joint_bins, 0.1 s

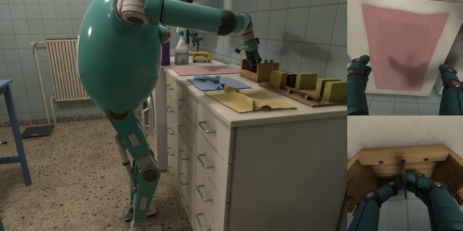R joints 81 29 -62 68 58 -78 -34, 635 -68 930, 40 1 -92, 3 100 2, 1, tips 0 -10 145, 12 8 146, -12 8 146. L joints 72 80 -49 122 92 -93 -31, 400 272 1030, 14 0 -99, 0 100 0, 126, tips 0 75 145, 12 -74 147, -12 -74 147. Torso joints 487. Base. Camera -105 -1234 1133, 23 91 -34, 97 -25 -1

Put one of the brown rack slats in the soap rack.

127 128 128 128 127 129 128 0 128 128 128 128 128 128 128 128 128 128 128 128 128 128 128 128 255 128 128 128 128 128 128 128 128 128 128 128 128 128
